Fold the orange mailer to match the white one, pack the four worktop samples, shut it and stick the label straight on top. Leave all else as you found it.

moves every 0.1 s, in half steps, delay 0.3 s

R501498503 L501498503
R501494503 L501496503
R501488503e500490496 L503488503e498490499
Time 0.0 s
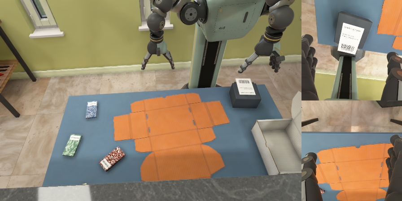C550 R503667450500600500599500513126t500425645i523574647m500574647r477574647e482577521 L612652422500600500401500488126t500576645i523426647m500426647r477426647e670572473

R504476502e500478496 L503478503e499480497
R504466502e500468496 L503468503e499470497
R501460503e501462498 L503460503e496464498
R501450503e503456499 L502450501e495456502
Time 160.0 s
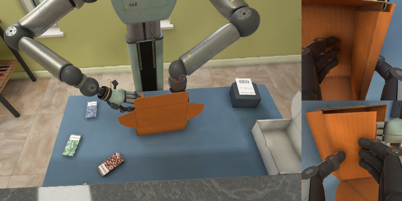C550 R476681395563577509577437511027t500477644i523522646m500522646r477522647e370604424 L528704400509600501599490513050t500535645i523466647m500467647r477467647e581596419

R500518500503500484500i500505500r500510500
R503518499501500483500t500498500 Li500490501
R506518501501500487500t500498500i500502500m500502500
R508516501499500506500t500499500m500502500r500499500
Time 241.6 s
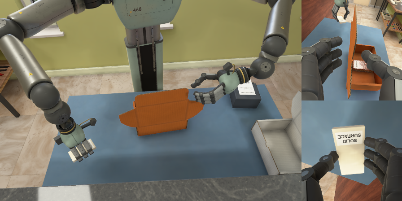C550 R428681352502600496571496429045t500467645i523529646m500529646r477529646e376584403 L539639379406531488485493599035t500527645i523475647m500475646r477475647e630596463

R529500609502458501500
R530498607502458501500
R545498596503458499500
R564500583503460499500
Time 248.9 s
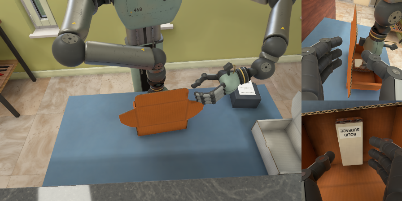C550 R502684399504600500599496514060t500461645i523538647m500538647r477538647e431584380 L540639379406531488485493599035t500527645i523475647m500475646r477475647e630595463

R397500501511564470500
R403502503514564467500
R408498501516564468500
R408494497523566467500
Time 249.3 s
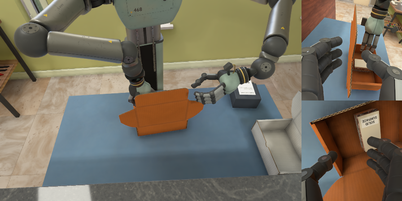C550 R482679397518598501597482482054t500464645i523535647m500535647r477535647e394583390 L539639379406531488485493599035t500527645i523475647m500475646r477475647e630595463

R413490488529566465500
R425482471534568462500
R438474457538568462500
R452468446543562462500
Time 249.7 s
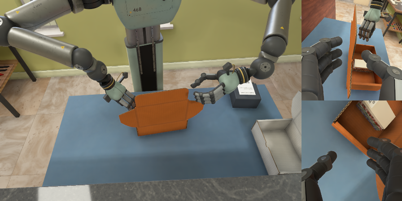C550 R462678396543591500569468436055t500463645i523535647m500535647r477535647e362586421 L539639379406531488485493599035t500527645i523475647m500475646r477475647e630595463

R465468436547558462500
R491476426543548467500
R520486426535534476500
R559494454519518487500
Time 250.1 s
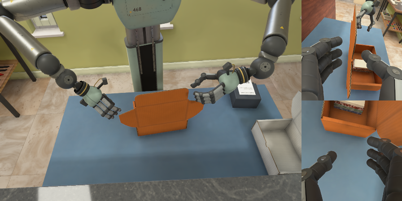C550 R450672386566575499520480404055t500463645i523535647m500535647r477535647e354584437 L539639379406531488485493599035t500527645i523475647m500475646r477475647e630596463

R582500488e528506442
R557498505
R519496506
R499498506500500500500
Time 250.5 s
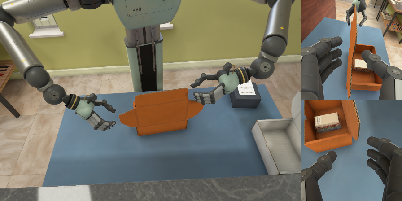C550 R458670373577564498497500400055t500463645i523535647m500535647r477535647e359586426 L539639378406531488485493599035t500527645i523475647m500475646r477475647e630596463

hold
hold
R502500501 L495502502498500499500
L485506504496500500500
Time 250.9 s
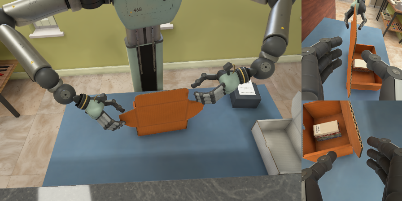C550 R462670374577564498497500400055t500463645i523535647m500535647r477535647e360586425 L539639379406531488485493599035t500527645i523475647m500475646r477475647e630596463

L462512503
L444516497t500499500i500502500m500501500r500502500
L454512495t500496500i500506500m500504500r500505500
L479504497
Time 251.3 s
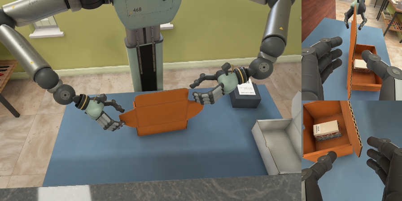C550 R462670373577564498497500400055t500463645i523535647m500535647r477535647e360586425 L537640379406531487485495599035t500527645i523475647m500475646r477475647e629597462

L493500501t500496500i500506500m500504500r500505500
L495500502t500496500i500506500m500504500r500505500
L495500502t500496500i500506500m500504500r500505500
L493500501t500496500i500506500m500504500r500505500
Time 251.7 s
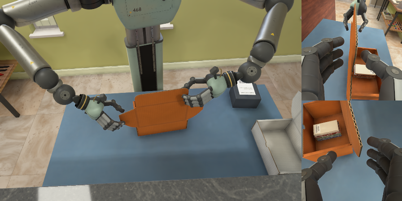C550 R462670373577564498497500400055t500463645i523535647m500535647r477535647e360586425 L529642378406531487485495599029t500524645i523480647m500478646r477479647e627600459

L493502501t500496500i500506500m500504500r500505500
L493502501t500496500i500506500m500504500r500505500
L493502501t500496501i500506500m500504501r500505500
L493500501t500496501i500506500m500504501r500505500
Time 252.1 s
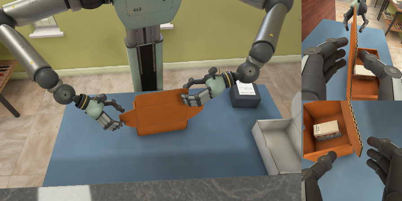C550 R462670373577564498497500400055t500463645i523535647m500535647r477535647e360586425 L527643378406531487485495599020t500520645i523486647m500482646r477484647e627600458

L495500502t500495500i500505500m500505500r500505500
L494500504494500499500t500494500m500506500r500505500
L494500515467500494500t500494500m500506500r500505500
L494502528439500491500t500499500m500506500e520496544
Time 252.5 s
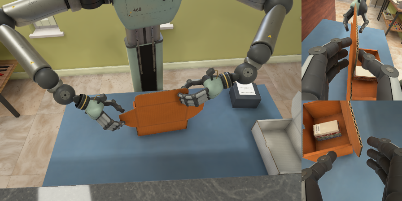C550 R462670373577564498497500400055t500463645i523535647m500535647r477535647e360586425 L526643377406531487485495599012t500516645i523493647m500487647r477490647e626601457

L495504535424500489500t500496498i500504498m500502499r500502499e521498551
L496508533422500490500t500487494i500511495m500505497r500505497e517504547
L495514531420500489500t500479489i500516493m500508495r500509495
L497520527421498487500t500477488i500520491m500509495r500510495
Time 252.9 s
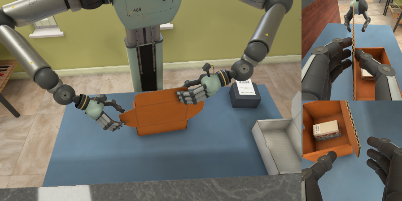C550 R462670373577564498498500400055t500463645i523535647m500535647r477535647e360586425 L524644380407530478486526595003t500513646i523492648m500493647r477495647e630600465

L497526523421498487500i500522490r500507497
L498528519421500487500m500509496
L500532515421500487500
L500534511421498487500r500508496e489532500
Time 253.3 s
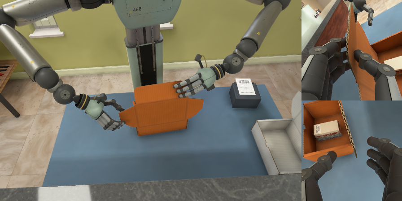C550 R462670374577564498497500400055t500463645i523535647m500535647r477535647e360586425 L523646386409519462490576564000t500510644i523490649m500495645r477500644e632604474

L500536509421498485500
L501534507421500485500
L501534503422500488500t500481490i500518492r500511495
L503534499422500488500
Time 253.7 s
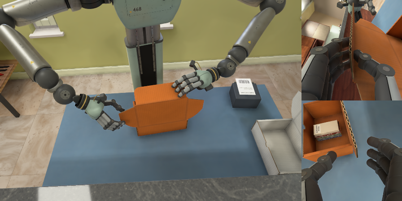C550 R462670374577564498497500400055t500463645i523535647m500535647r477535647e360586424 L523651389411502455498599510000t500510644i523493648m500495645r477497645e630610475

L502532495423500486500r500512494
L503528493433500488500
L502510496496500498500e494504489
L502492501564500508500e520470513
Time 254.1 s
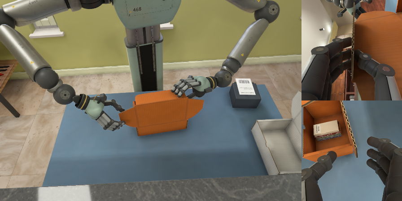C550 R462670373577564498497500400055t500463645i523535647m500535647r477535647e360586424 L523657389410483460508584447000t500510644i523494648m500495645r477497645e624620471

L502480505595500513500i500515492r500514493
L501476507601500514500
L501474503599502513500i500514493r500516492
L502476496595502513500
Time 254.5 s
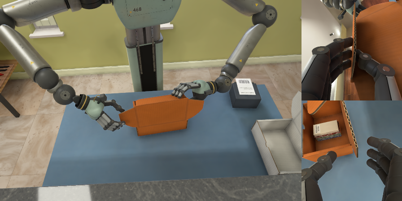C550 R462670373577564498498500400055t500463645i523535647m500535647r477535647e360586425 L523655388411490456504596471000t500510644i523495647m500495645r477495645e627616473

L503494493587502512500e508470491
L502510495576502511500e504478482
L501516498548500506500i500511494m500508497r500519491
L501518503522500501500i500508496r500519492
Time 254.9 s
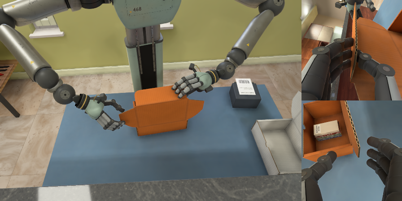C550 R462670374577564498497500400055t500463645i523535647m500535647r477535647e360586424 L523650388411509456495595531000t500510644i523496647m500495645r477495645e631608475

Lt500479489i500509495m500509496r500516495
hold
R500498504
R495494522 Lt500481489r500519493
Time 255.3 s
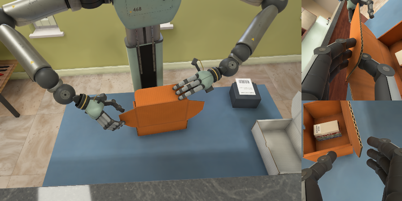C550 R462670374577564498498500400055t500463645i523535647m500535647r477535647e360586424 L523650387410516459491584553000t500510644i523499646m500494646r477489647e631606474

R490492544
R493494560
R503496567
R519498565 Lm500511495r500520492
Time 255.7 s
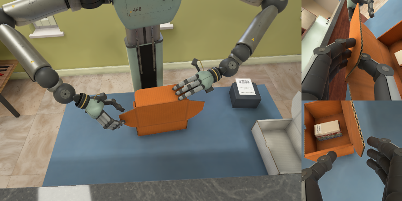C550 R462669377577564498497500400055t500463645i523535647m500535647r477535647e358585428 L523650386410516459491584554000t500509644i523499646m500493646r477487648e631606474

R535498559
R548498545i500496499
R559500530i500495499
R563500515i500494499
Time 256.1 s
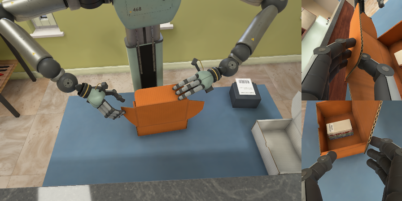C550 R464669390577564498497500400055t500463645i523539647m500535647r477535647e355585434 L523650387410516459491584554000t500509644i523499646m500493646r477488648e631606474

R556498501i500494499 Lt500485492i500507496m500508497r500516494
R518498499 L501508503503502499500t500495498i500503499m500503499r500506499
R472498503 L501500503498502499500t500501500i500499500m500499500r500501500
R450498500 L500492504496502498500r500499500
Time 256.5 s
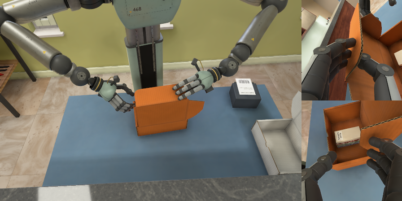C550 R475669395577564498497500400055t500463645i523536646m500535647r477535647e359588426 L523650387410516459491584554000t500509644i523499646m500493646r477488648e631606474

R449498491i500501501 L498486504495500498500t500501500
R461498480i500502501 L499486502i500500499m500499500r500498500
R470496478496498498500t500501500i500499501m500498500r500498500 Lt500502499i500498499m500497500r500496500
R473476486475486487500t500505500i500495500m500495500r500495500 Lt500506499i500492499m500493500r500494499
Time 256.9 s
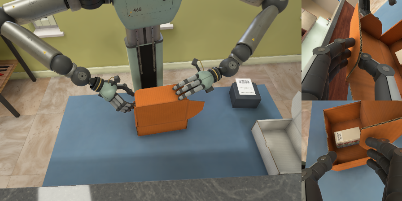C550 R470669395577564498497500400055t500463645i523532646m500535647r477535647e356586433 L523649387410516459492586551002t500511645i523496647m500492646r477487648e631605474

R475454498452472475500t500508500i500495500m500495500r500495500 L505498504t500510499i500485499m500489500r500493499
R483442499439470469500t500505500i500495500m500495500r500495500 L524494515t500514500i500483500m500487501r500492499
R496440494436472467500t500505500i500495500m500495500r500495500 L548492525t500513500i500484501m500487501r500491499
R516446488435476469500t500505500m500495500r500495500 L560492528t500512500i500487501m500487500r500490499
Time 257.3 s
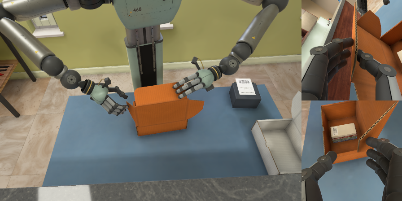C550 R463665390581558496504488401051t500465645i523531646m500533647r477533647e353584440 L524648386410516459492586550009t500515645i523492646m500488646r477483648e631605475

R532452481434480471500t500502500i500499500m500499500r500499500 L562494523506500501500t500511500i500488501m500487500r500489500
R538458477431484472500t500508498i500496499m500496499r500496499 L561510505536496498500t500510500i500489500m500489500r500490500
R536462479435488474500t500502500i500499500m500498500r500498500 L561528485568490495500m500493500
R523478488460494482500t500504499i500498499m500497499r500497499 L559532476584482493500i500496500m500497500
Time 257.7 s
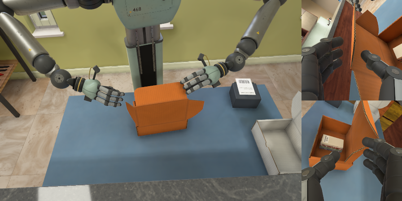C550 R464652388593535491514441420039t500471645i523526646m500527647r477527647e352584443 L533646391410516459492586551038t500529645i523474646m500473646r477473646e635600484

Rt500499501i500501501m500499500r500499500 L552532475587476490500e499474462
L539536480584472489500
R498498504 L526546485580468487500
L502562496562472488500
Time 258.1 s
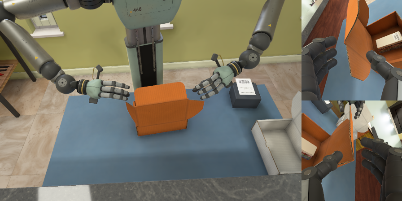C550 R471646384598516489508415449033t500475644i523524646m500525646r477525646e354586438 L547652388415539464487551585054t500537645i523465647m500465646r477465647e635594481

L485568504539480491500
L485546509518490495500
hold
L498500504500500500500
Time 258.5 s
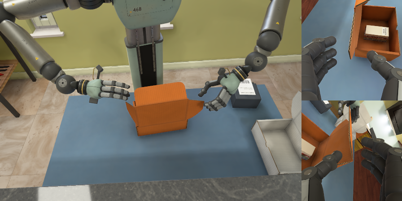C550 R471646384598516489508415448034t500473645i523525647m500525646r477525646e354586438 L550665385426562474470504595055t500537645i523465647m500465646r477464647e633596471

hold
hold
hold
L500498500
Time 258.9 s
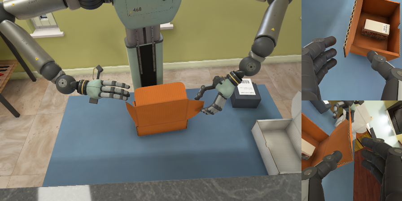C550 R471646385598516489508415448034t500473645i523525647m500525646r477525646e354586438 L549669386427564475467500595055t500537645i523465647m500465646r477464647e632597470

L502498501
L502498501
hold
hold
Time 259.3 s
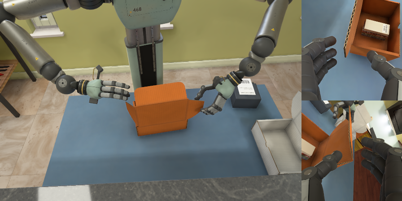C550 R471646384598516489508415448034t500473645i523525647m500525646r477525646e354586438 L549669386427564475467500595055t500537645i523465647m500465646r477464647e632597470

R508500506496500500500
R521504507492500499500
R547508503e518512453
R564510498t500502500i500497500m500499500r500499500
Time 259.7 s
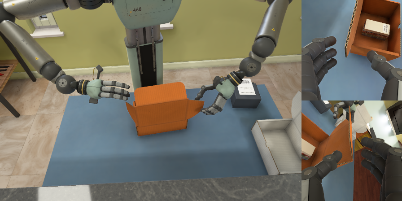C550 R471646385598516489508414449034t500473645i523525647m500525646r477525646e354586438 L549669386427564475467500595055t500537645i523465647m500465646r477464647e632597470

R550504496t500505500i500494500m500496500r500496500
R524504500
R507500503t500505500i500494500m500496500r500496500
R505498504t500505500i500494500m500496500r500496500
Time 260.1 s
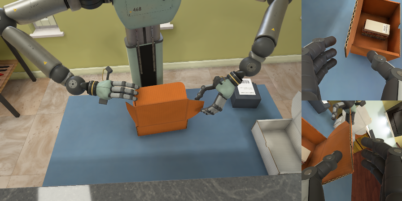C550 R482648384598515489507413451032t500475645i523523647m500524646r477524646e358589428 L549669386427564475467500595055t500537645i523465647m500465646r477464647e632597470

R507498503t500505500i500494499m500496500r500496500
R509500500t500505500i500494499m500496500r500496500
R509500500t500505500i500494500m500496500r500496500
R508500501t500505500m500496500r500496500
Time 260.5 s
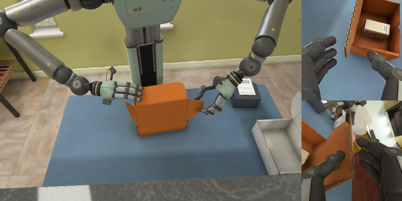C550 R484648384598515488507413451020t500481645i523515647m500518646r477518646e359590427 L549669386427564475467500595055t500537645i523465647m500465646r477464647e632597470

R508500501t500505500i500496500m500496500r500496500
R506500501t500505500i500495500m500496500r500496500
R506500501t500505500i500495500m500496500r500496500
R508500501t500505500i500499500m500496500r500496500
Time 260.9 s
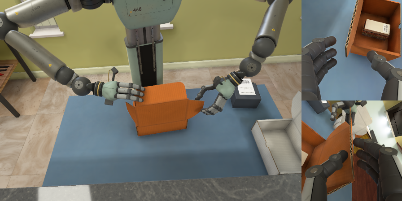C550 R486648384598515488507413451012t500486645i523510647m500515646r477515646e360591425 L549669386427564475467500595055t500537645i523465647m500465646r477464647e632597470

Rt500505500m500496500r500496500
R501502503t500499500m500496500r500496500
R499508506502500501500m500496500r500496500
R499514508505500502500t500501499i500498499m500501500r500501500
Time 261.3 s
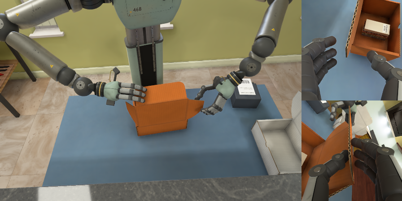C550 R487648384598515488507413451003t500490645i523509647m500510646r477510646e361591424 L549669386427564475467500595055t500537645i523465647m500465646r477464647e632597470

R499520508508500501500t500510496i500494498m500496498r500496498
R499522508t500519491i500490496m500492496r500490495
R499516506505500502500t500523488i500488495m500488495r500483493
Rt500520489i500491496m500487494r500479492
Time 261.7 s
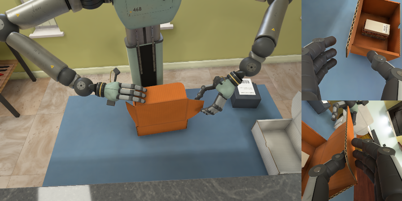C550 R487651385598515489507415449000t500492644i523506646m500510647r477515648e361592423 L549669386427564475467500595055t500537645i523465647m500465646r477464647e632597470

R499510502504500502500i500492496m500486493r500477491
Rt500518490m500486494
hold
R498512504 L500498504
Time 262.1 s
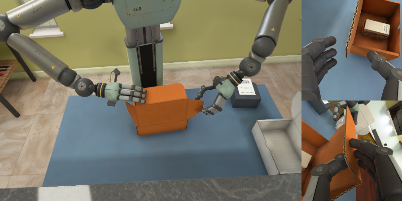C550 R487651385598515489507415448000t500494644i523504645m500510647r477516648e361592423 L549669386427564475467500595055t500537645i523465647m500465646r477464647e632597470

R498518504 L498498523
R498522504 L493496545
L485496559
Rt500519489m500487495r500480493 L476498564
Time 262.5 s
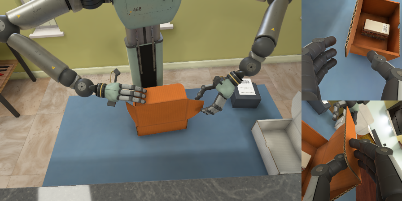C550 R487652385598515488507414449000t500494644i523504645m500510647r477517648e362592423 L549669388427564475467500595055t500537645i523465647m500465646r477464647e633596472

R498518504 L462500556
R499518502 L450500544
L440500526i500505499e495508482
L436500511i500506499e491508466
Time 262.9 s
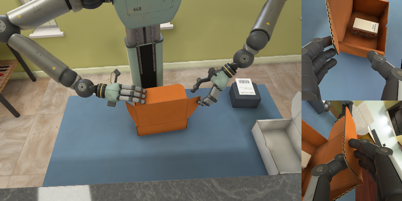C550 R487652385598515488507414449000t500495644i523503645m500511647r477519648e362593423 L544668400428564475467500594055t500537645i523461647m500464647r477464647e635596479

L438498492e485518454
R499514502t500514492i500494497m500490496r500484495 L446498483i500506500e485516454
R499504502503500503500t500505498i500498499m500496499r500494499 L485498494e494506484
R500492500499500502500t500499500i500501500m500499500r500499500 L526496511e508488521
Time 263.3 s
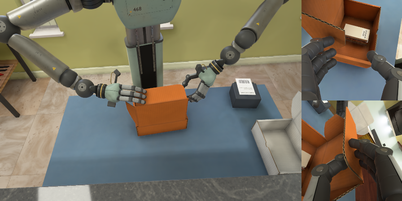C550 R487652385598514488506414449000t500495643i523504645m500511647r477519648e362593423 L532669403428564475467500594055t500537645i523464646m500464646r477464647e633599474

R500482500496498500500m500501500r500501500 L546496514e513484536
R502476501494498499500t500499500 L550496505
R502482501t500500499i500500499m500502500r500503500 L544500493i500498501
R500492500t500499499i500501499m500504500r500504500 L539498486499504497500t500501500i500496501m500499500r500499500
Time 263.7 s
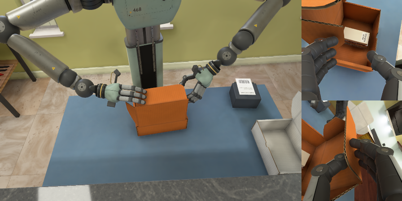C550 R487651384598515488507413451002t500493644i523506646m500512647r477519648e361592423 L534668403427564475467500595055t500537645i523468646m500464646r477464647e634597476

Rt500493499i500507500m500506500r500505500 L545480476485522489500t500505500i500492500m500495500r500495500
R497498503t500487499i500513500m500508500r500506499 L556460468472540483500t500508500i500490500m500492500r500492500
R472494505t500482499i500516500m500510499r500507498 L558450462467548481500t500508500
R444490508t500485501i500514501m500511500r500509499 L546450459466552483500i500495500
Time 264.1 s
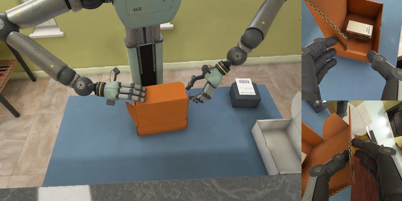C550 R487648384598514488507412453009t500489644i523509646m500515647r477523648e361591424 L544667400428565477474505596057t500538645i523465647m500463647r477463647e635595478

R430488511t500487501i500512501m500512500r500510499 L511458461466554483500
R430490506498498504500t500497501i500502501m500503500r500503500 L474468465467554486500e477476422
R434496476500490524500t500497500i500503500m500503499r500503499 L452480470469550486500r500499500
R437500444501484546500t500495500i500505500m500505500r500504500 L446490474470548489500
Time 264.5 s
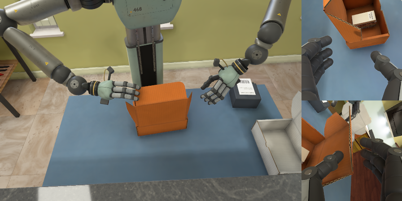C550 R477647385598515488507412452037t500473645i523526646m500527647r477532647e356588433 L552656391430570487514531594071t500545645i523457647m500457647r477457647e633589470

R472506444505478559500t500491500i500509500m500509500r500508500 L442494472471550492500
R522518466508472562500t500489500i500511500m500511500r500511500 L440492472470552493500
R557522484509466563500t500488500i500512500m500512500r500512500e573478359 L457492479478538495500
R570520494509466563500t500490500i500510500m500509500r500509500 L484498493490516498500
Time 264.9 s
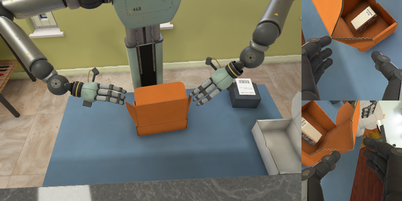C550 R465648377591542498536419454047t500468645i523531647m500533647r477537647e355584435 L541654385433574497549548573071t500546645i523457647m500457646r477456647e627586453

R552510501506476546500i500506500m500505500r500505500
R523502508502490521500r500501500
Rr500499500
Rr500498500
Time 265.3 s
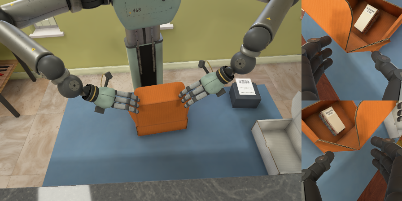C550 R477653374564574520575445463070t500457645i523543647m500544647r477548647e372578408 L535653381434575501562553558072t500546645i523457647m500457646r477456647e622584446

R497500501r500497500
Rr500497500
R504500500
R506500501 L504502502
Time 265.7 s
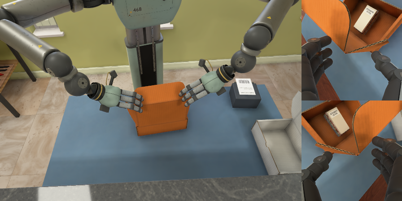C550 R476653375563575520576447463071t500455645i523543647m500544647r477547647e373578407 L535653382434575501562554558072t500546645i523457647m500457646r477456647e622584446

Rr500499500
hold
L499498502
R501500503
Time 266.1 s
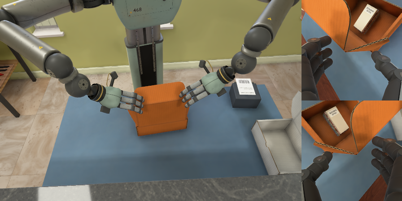C550 R477653374562575520576447463072t500455645i523543647m500544647r477545647e373578406 L535653382434575501562553558072t500546645i523457647m500457646r477456647e622585446

R500502504 L501500503
R500512515493506490500 L496510514492494508500
R499522528487514481500 L488520527483488514500
R497518536486518477500 L487516536480484520500e536532568
